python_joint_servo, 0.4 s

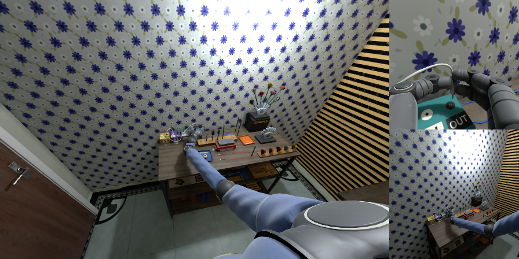R joints 31 9 -21 58 47 -14 106, 1091 -432 130, 81 -59 -7, -59 -81 0, 0, tips 0 -14 159, 15 5 161, -15 12 161. Torso joints 931. Base. Head -20 38. Camera 139 -35 899, 74 -27 -62, -34 -94 0
arm.servo_j([0.535, 0.154, -0.372, 1.007, 0.826, -0.242, 1.850])
arm.gripper.move(0.000)
arm.move_thumb(0.000, -0.014, 0.159)
arm.move_index(0.015, 0.005, 0.161)
arm.move_middle(-0.015, 0.012, 0.161)
torso.move(0.931)
base.move(0.000, 0.000, 0.000)
head.move(-0.352, 0.666)

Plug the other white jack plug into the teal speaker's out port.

arm.servo_j([0.537, 0.144, -0.372, 0.984, 0.828, -0.225, 1.857])
arm.move_thumb(0.000, 0.004, 0.148)
arm.move_index(0.015, -0.010, 0.152)
arm.move_middle(-0.015, -0.003, 0.153)
